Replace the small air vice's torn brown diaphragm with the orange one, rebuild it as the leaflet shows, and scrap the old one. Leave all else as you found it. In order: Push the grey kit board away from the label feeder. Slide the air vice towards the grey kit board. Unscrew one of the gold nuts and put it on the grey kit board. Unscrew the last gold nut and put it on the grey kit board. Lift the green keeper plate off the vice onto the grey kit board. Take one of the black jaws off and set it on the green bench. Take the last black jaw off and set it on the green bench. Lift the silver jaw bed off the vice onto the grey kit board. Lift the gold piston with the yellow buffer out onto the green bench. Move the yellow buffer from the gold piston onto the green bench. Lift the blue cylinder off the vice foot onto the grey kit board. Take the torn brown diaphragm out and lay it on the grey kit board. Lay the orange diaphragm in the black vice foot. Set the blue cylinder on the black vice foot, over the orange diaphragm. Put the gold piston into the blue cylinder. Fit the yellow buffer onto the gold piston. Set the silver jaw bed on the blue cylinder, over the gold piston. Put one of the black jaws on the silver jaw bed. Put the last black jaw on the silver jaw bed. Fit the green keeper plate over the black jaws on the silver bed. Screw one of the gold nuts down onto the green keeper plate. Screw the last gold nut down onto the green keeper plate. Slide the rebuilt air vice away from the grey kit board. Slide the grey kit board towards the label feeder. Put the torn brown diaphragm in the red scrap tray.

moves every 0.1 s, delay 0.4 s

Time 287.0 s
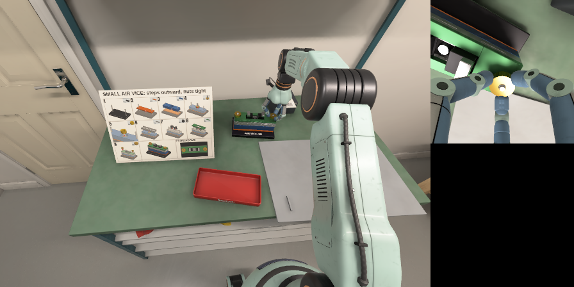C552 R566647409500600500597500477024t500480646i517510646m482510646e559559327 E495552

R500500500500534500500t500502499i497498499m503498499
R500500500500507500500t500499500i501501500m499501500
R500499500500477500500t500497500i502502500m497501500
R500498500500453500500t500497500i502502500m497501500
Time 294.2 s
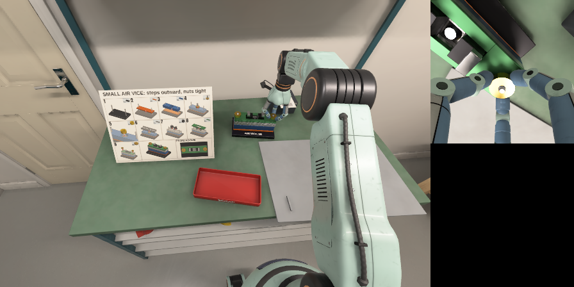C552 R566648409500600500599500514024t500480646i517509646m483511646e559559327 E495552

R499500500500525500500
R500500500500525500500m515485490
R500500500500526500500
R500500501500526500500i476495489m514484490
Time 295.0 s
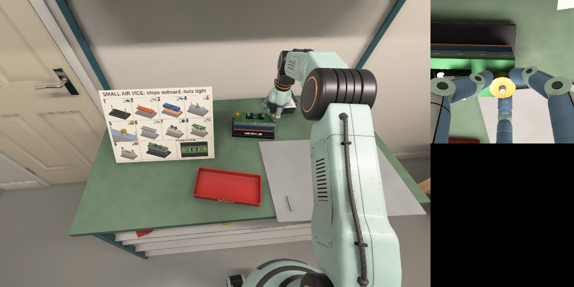C552 R566648409500600500581500442024t500480646i518506646m485513646e559558327 E495552

Ri474504489m510474489
hold
hold
Rt500507497i487501495m506487495
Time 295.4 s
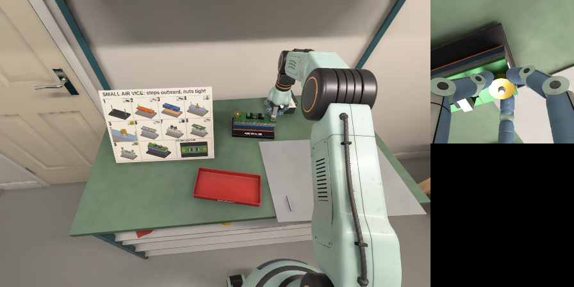C552 R566648409500600501557501418023t500480646i518504646m486516646e559559327 E495552

Rt500501500i501497500m501501500
Rt500499500i504496500m498502500
Rt500497500i504499500m496502500
Rt500490499i511503499m489503500
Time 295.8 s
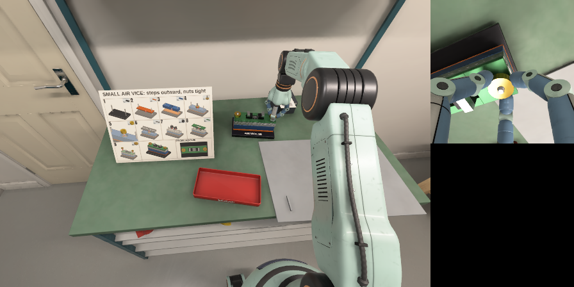C552 R566648409500600500555501416023t500479646i515510646m485514646e559558327 E495552

Rt500478500i522513499m479507501
Rt500472500i527518499m473510501
R500500500i518514500
Rm488504500
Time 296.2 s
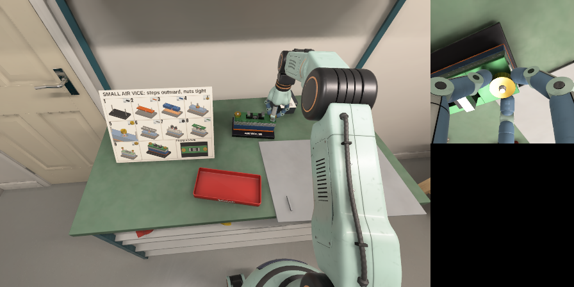C552 R566648409500600500554500416030t500477647i521508647m484517646e559558327 E495552

Ri502503500m495501499
hold
hold
R498500501m499500500
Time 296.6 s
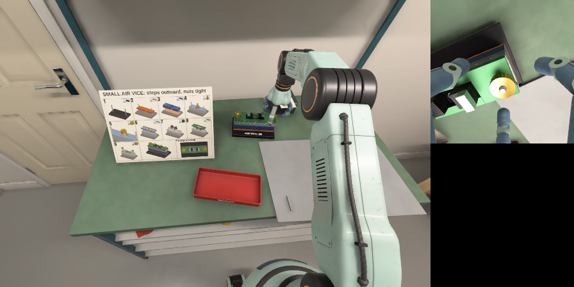C552 R566648409500600500554500416086t500449647i545525646m458526647e559558327 E495552

R494499502
R490498502
R488497502
R490503502
R496515501
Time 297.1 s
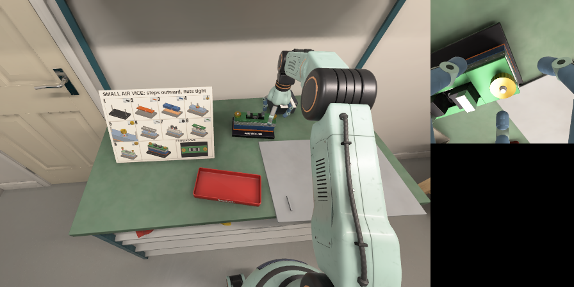C552 R565648409500600500554500416090t500447646i546526646m455527646e559559327 E495552

R500523501
R501526500
R500526500t500505500i495497500m504497500
R500523500
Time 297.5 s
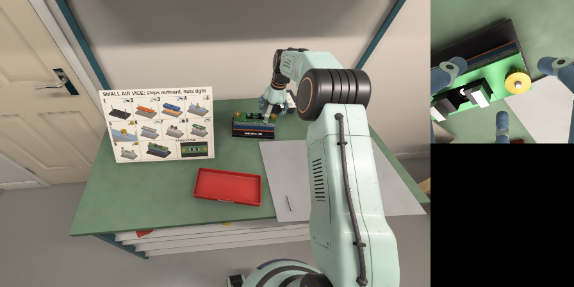C552 R561648410500600500555500416090t500447646i546526646m454527647e557559327 E495552

R500516500t500505500m504498500
R500506500t500505500i496498500m504498500
Rt500505500i496498500m504498500
Rt500510499i487492498m513492498
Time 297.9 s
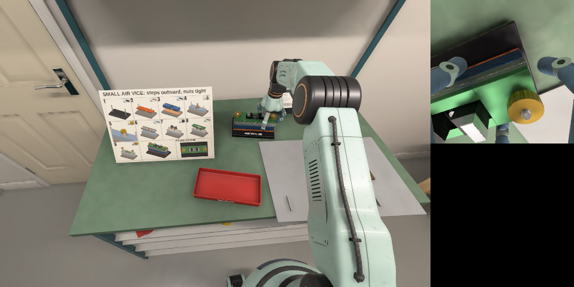C552 R561659410500600500554500416088t500448646i545526646m455526647e557565330 E495552

Rt500501500i498499500m502499500
Rt500499500
Rt500497501i503502501
R497501500t500499500
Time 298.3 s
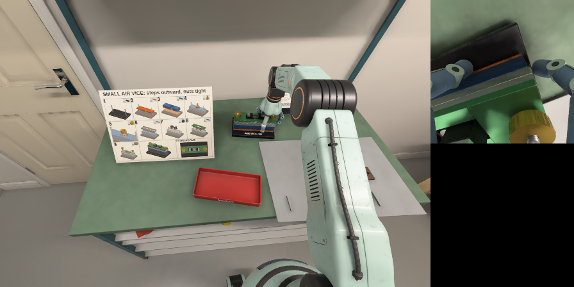C552 R561663410500600500554500416076t500455647i540523646m460523647e557567330 E495552

R492501501500499500500
R489500501
R487500501500499500500i498498499
R486500502i494495499
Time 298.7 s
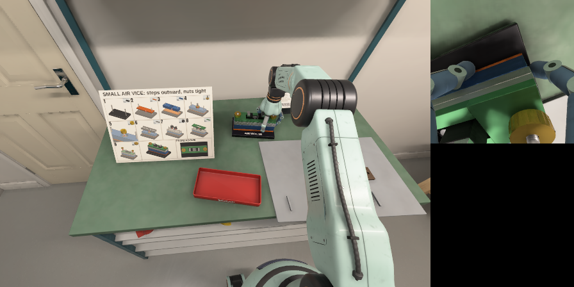C552 R561663410500600500554501416071t500456647i538522647m462522647e557567330 E495552

R485500502500498500500i490492499
R483501502i486488499
R481501502i482484499
R478501501500498499500i477481499
